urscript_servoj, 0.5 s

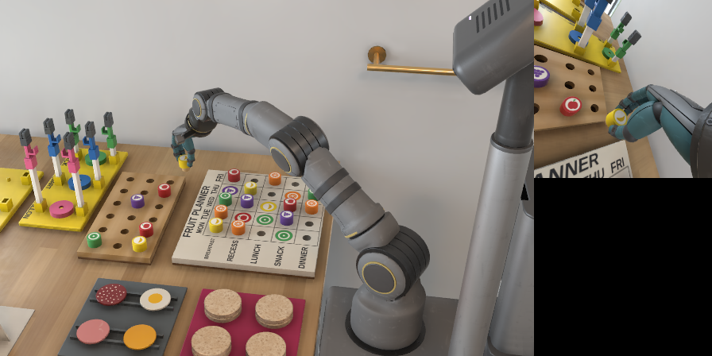R joints 26 46 -24 62 21 38 -6, 545 -390 88, 1 0 -100, 72 -70 0, 24, tips 13 21 104, 20 58 106, 5 57 105. Torso joints 506. Base. Camera 119 970 984, 14 -82 -56, -99 -16 -1
servoj([0.4539, 0.8112, -0.4144, 1.0775, 0.3720, 0.6613, -0.0972])
rq_move(180)
set_thumb([0.013, 0.021, 0.104])
set_index([0.020, 0.058, 0.106])
set_middle([0.005, 0.057, 0.105])
set_torso([0.506])
set_base([0.000, 0.000, 0.0000])

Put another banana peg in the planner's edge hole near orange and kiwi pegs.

servoj([0.6091, 0.4597, -0.3716, 1.6014, 0.4793, 0.5063, -0.4657])
rq_move(229)
set_thumb([0.014, 0.034, 0.100])
set_index([0.019, 0.049, 0.103])
set_middle([0.005, 0.052, 0.103])
